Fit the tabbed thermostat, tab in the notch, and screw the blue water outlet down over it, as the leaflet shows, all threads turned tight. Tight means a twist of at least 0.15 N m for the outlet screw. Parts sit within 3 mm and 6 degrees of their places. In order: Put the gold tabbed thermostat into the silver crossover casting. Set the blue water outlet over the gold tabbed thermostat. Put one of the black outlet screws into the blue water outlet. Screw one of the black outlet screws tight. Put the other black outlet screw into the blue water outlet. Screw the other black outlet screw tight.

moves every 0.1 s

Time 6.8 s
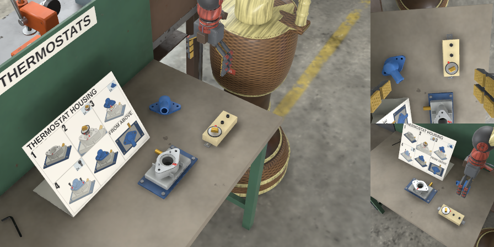C548 R514779575500600500581500442132e553651653

R500498502500500500460
R501501499500498500460
R502504495500495500460
R504511489499488500500
R506517483499479500460
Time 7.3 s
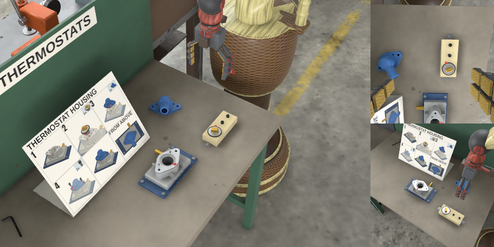C548 R515783571500600500588500452121e552653650

R507523479500469500460
R507526477500461500460
R507528479499457500460
R507529483499456500460
R506528485499456500460
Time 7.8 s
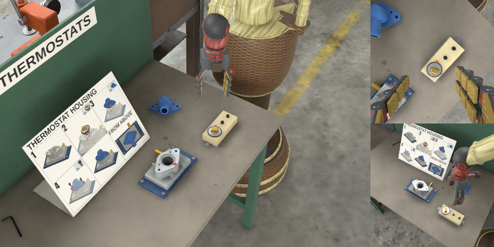C548 R519798559500600501597500523075e549660635

R505528487499455500460
R504530489499455500463
R504532490499455500500
R503533492499457500500
R503534494499459500500
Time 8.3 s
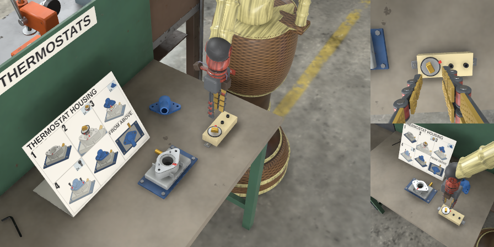C548 R521816553500600501551499586034e546669623

R502533496499465500500
R501529498499472500500
R500523501499481500500
R500514501499490500500
R500506501499496500500
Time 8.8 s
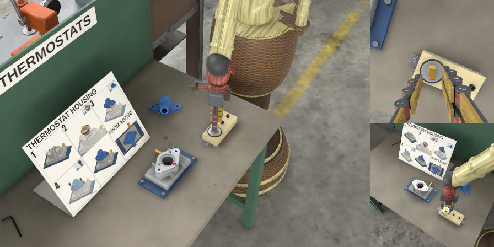C548 R522828552500600500516500599034e544677614

R500501502
hold
hold
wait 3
R500497502
hold
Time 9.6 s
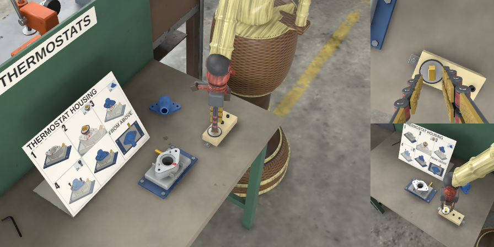C548 R522829552500600500515500599034e544677614

hold
hold
R499502501500500500489
R499506501500501500500
R499512502
R499514502500501501500
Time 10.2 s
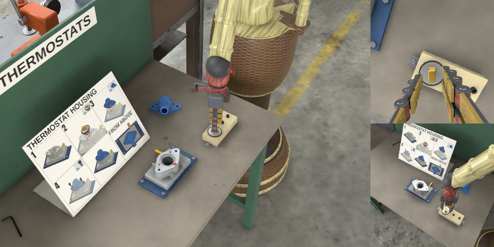C548 R521832552500600500516500599034e543679613

R500512501
R500507501499501500470
hold
R499500502500501500500
hold
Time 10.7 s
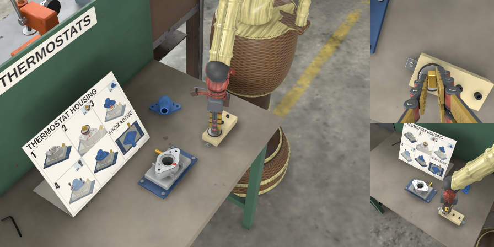C548 R521836552500600500517500599014e542681611

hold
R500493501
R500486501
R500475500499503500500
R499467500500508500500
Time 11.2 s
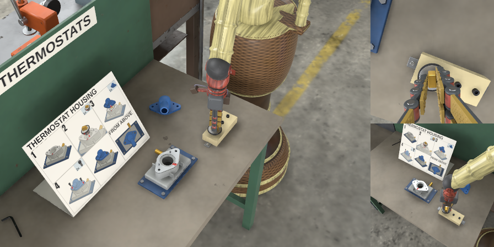C548 R521833552500600500518500598013e543678613

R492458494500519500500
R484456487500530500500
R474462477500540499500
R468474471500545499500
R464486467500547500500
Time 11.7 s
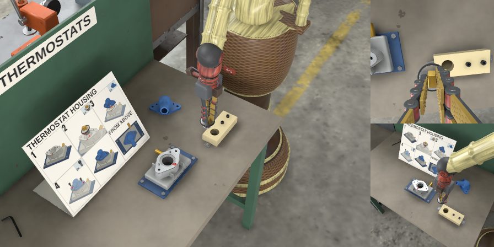C548 R512813543500600500569500573013e541674617

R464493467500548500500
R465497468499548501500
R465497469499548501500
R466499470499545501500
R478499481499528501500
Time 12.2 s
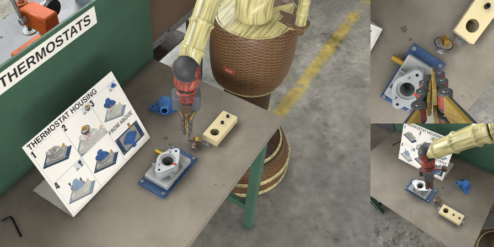C548 R495811527500600501600500503000e532685606

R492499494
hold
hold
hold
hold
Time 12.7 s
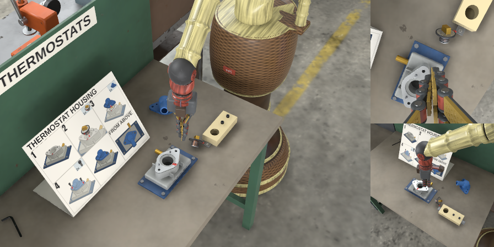C548 R492811524499600500599501487000e531686605

R502499507498502500540
R505498514495506500500
R509497524489512499500
R511497531484517499500
R513498536480521497500
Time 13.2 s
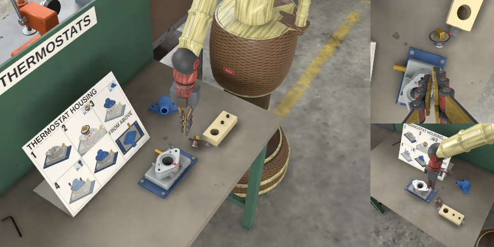C548 R495812532499599486596497472005e534677616

R513498535478524495500
R510501530481522494500
R506503524485518493500
R505505520487515493500
R506505519486514493500
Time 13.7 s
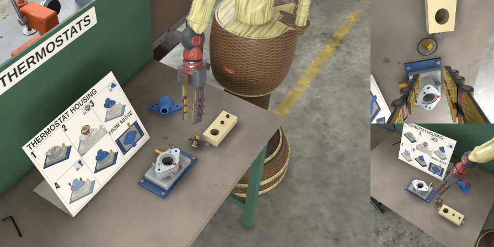C548 R499812544498591458581476446040e538671634

R506508518486514493500
R506511517485513491500
R506515515485513490500
R506519513483514489500
R506526511481516486500e499538512
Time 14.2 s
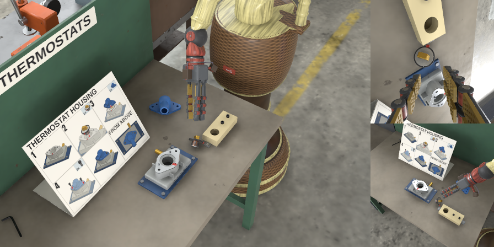C548 R502820553498575434558447438040e545688653

R504530510480515484500
R501530506482513486500
R500525504486509489500
R501517503491506494500
R501510502
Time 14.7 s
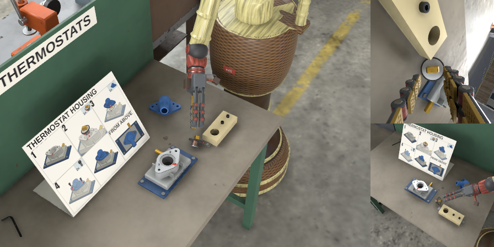C548 R503834556497556417531422446040e538703650

R501503501498501499500
hold
hold
hold
R499497496501499501496
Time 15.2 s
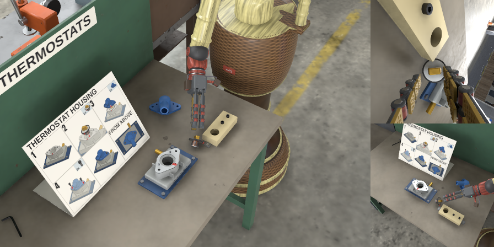C548 R503835556496554416530421447040e537704649

R498496492502498503500
R498499490
R499503491
R499505491
R499505491
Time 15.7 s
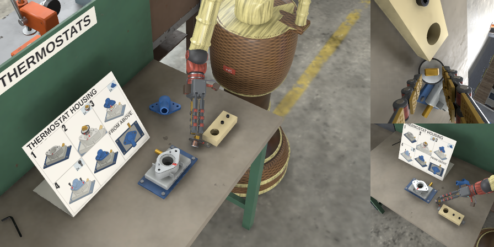C548 R502837551496556417533423446036e537706646

R500504492
R500503494
R500501497
hold
hold
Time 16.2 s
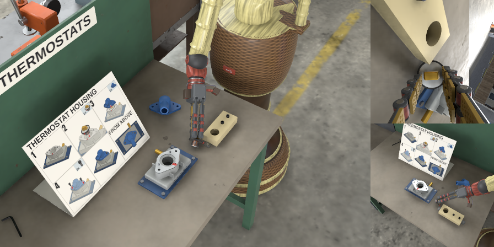C548 R502839548496556417533422446036e536708644

R500498502500500500464
hold
hold
hold
hold
hold
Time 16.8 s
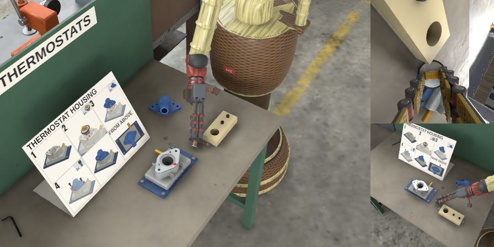C548 R502839548496556417533423446026e536708644

hold
hold
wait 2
R500493501
R500487501
R500478501
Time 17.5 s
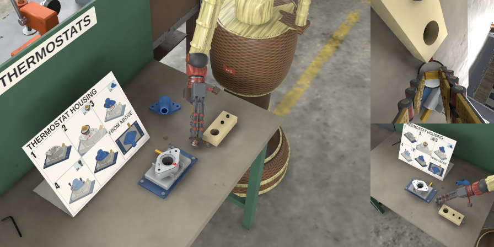C548 R502838548496556417533423446026e537706645

R499471501500500499500
R498461500503502496500
R497455497506504493500
R492458490510506489500
R488466485514508485500
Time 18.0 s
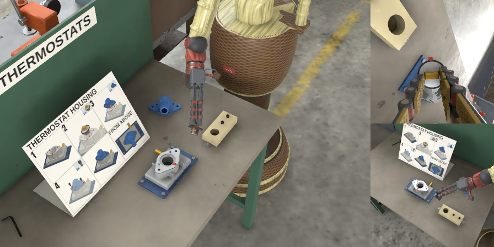C548 R501818546498563422523425439026e540690648

R484474481515509484500
R483482480514510486500
R484490481514510488500
R485492481513510489500
R485493481513510489500
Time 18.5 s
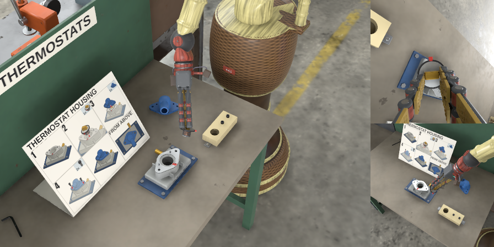C548 R494811537504580440496440420026e531674631

R485495481513510489500
R485496481513511490500
R485496480513512491500
R483496478515513491500
R480497475517515490500
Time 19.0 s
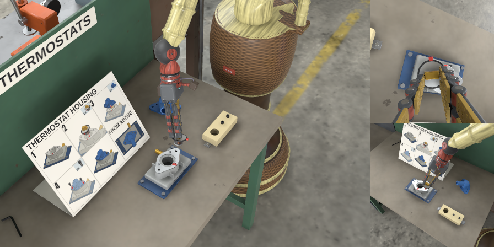C548 R486810525511592463468468411026e524676617

R478503473518516491500
R478513473518516492500
R483521478516514494500
R491524489510509497500
R498522498503504499500
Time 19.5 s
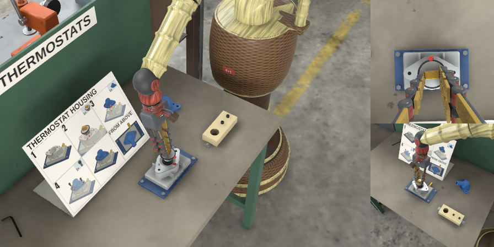C548 R477817513517598488446499416026e516699599

R501514502
R501507503
R500503502
hold
hold
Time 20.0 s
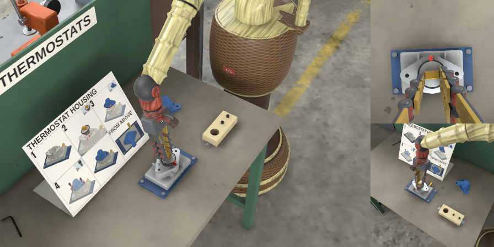C548 R477823513517598488444500417026e515702598

hold
R499499503500501500500
R499500504500503500500
R499502504500503500500
R499503502499502500500
